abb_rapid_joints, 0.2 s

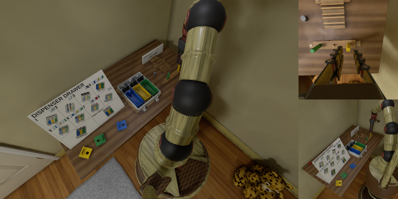R joints 53 26 24 77 0 53 -54, 426 -522 131, 0 1 -100, 1 -100 -1, 28. Torso joints 203. Base. Camera 25 141 858, 36 -32 -87, -66 -75 0
MoveAbsJ [52.9,26.2,23.8,76.9,0.2,53.2,-53.7], vmax, fine, tool0;
g_MoveTo 27.9;
Set_torso [203.2];
Set_base [0.0,0.0,0.0];

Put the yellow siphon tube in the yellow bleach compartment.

MoveAbsJ [53.0,26.7,24.2,76.9,0.2,52.4,-53.8], vmax, fine, tool0;
Set_base [0.1,0.1,0.0];
